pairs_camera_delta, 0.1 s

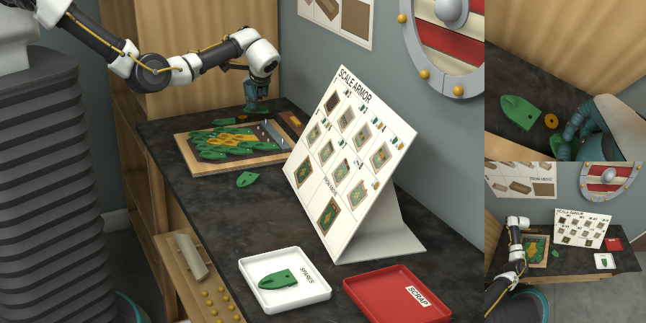R 24 -149 1878, -1 88 47, -14 -46 87, 0, tips 18 36 106, 19 55 108, 6 46 62, -10 43 56, -22 42 51. Base. Camera 748, -4 -90 -44

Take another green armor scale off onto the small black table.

position x=+12 y=-1 z=+50 rotation rx=+2.2 ry=+6.6 rz=-2.2 thumb thumb_x=+1 thumb_y=+7 thumb_z=-4 index index_x=+1 index_y=-8 index_z=-5 middle middle_x=+0 middle_y=+0 middle_z=+0 ring ring_x=+0 ring_y=+0 ring_z=-1 little little_x=+1 little_y=+0 little_z=+1 | base forward=+0 left=+0 turn_left=+0.0
